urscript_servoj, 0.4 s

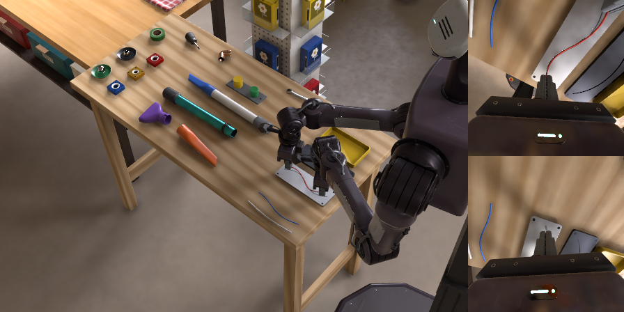R joints 17 -1 -13 68 -32 -84 32, 511 -105 890, 0 0 -100, 22 -98 0, 1. L joints 5 -4 -43 81 -7 -87 65, 369 -62 890, 0 0 -100, 26 -97 0, 1. Torso joints 933. Base. Camera -67 1042 2487, 36 -53 -77, -86 -51 -5
servoj([0.3039, -0.0110, -0.2280, 1.1841, -0.5635, -1.4583, 0.5630]) # right
rq_move(253) # right
servoj([0.0857, -0.0706, -0.7486, 1.4107, -0.1294, -1.5197, 1.1413]) # left
rq_move(253) # left
set_torso([0.933])
set_base([0.000, 0.000, 0.0000])

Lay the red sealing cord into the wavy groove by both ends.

servoj([0.3302, -0.0020, -0.2492, 1.1239, -0.5589, -1.4162, 0.5409]) # right
rq_move(255) # right
servoj([0.0867, -0.0655, -0.7712, 1.3830, -0.1018, -1.4869, 1.1704]) # left
rq_move(255) # left
set_base([0.000, 0.000, 0.0002])
